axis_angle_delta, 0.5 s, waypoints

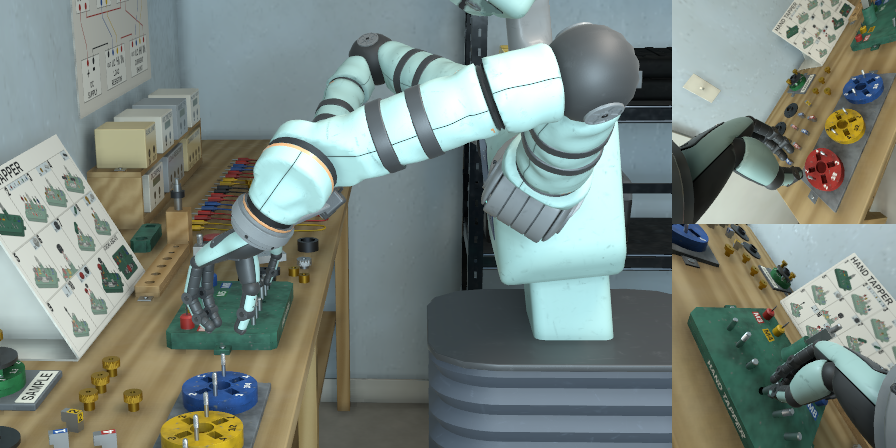R 448 -172 64, 0 0 -100, 94 34 0, 2, tips 13 31 105, 20 45 105, 5 47 106. L 397 451 217, 0 0 -100, -94 34 0, 19, tips 13 -23 105, 20 -55 105, 5 -55 105. Base. Camera 197 1555 617, 7 -96 -26, -100 -7 -1

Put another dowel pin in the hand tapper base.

right position: -0.1 0.1 -0.3; rotation: -0.48 -0.66 0.58 0.8; gripper: 0.0; thumb: 0.0 0.5 -0.1; index: -0.1 -0.2 -0.1; middle: 0.1 -0.2 -0.1
left position: 0.0 0.0 0.0; gripper: 1.9; thumb: 0.0 0.0 0.0; middle: 0.0 -0.1 0.0
base: 0.0 0.0 0.0
